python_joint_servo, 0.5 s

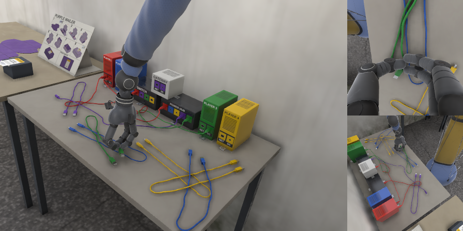R joints 50 90 -98 112 -47 -11 147, 335 -634 32, -8 8 -99, 75 -66 -12, 0, tips 0 -9 159, 15 5 160, -15 7 160. Torso joints 919. Base. Camera -518 -732 673, 86 -9 -50, -4 -99 11
arm.servo_j([0.865, 1.568, -1.710, 1.950, -0.822, -0.189, 2.569])
arm.gripper.move(0.000)
arm.move_thumb(0.000, -0.009, 0.159)
arm.move_index(0.015, 0.005, 0.160)
arm.move_middle(-0.015, 0.007, 0.160)
torso.move(0.919)
base.move(0.000, 0.000, 0.000)

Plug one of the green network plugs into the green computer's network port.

arm.servo_j([0.880, 1.597, -1.681, 1.982, -0.867, -0.179, 2.580])
arm.move_thumb(0.000, -0.002, 0.154)
arm.move_index(0.015, -0.001, 0.156)
arm.move_middle(-0.015, 0.001, 0.157)
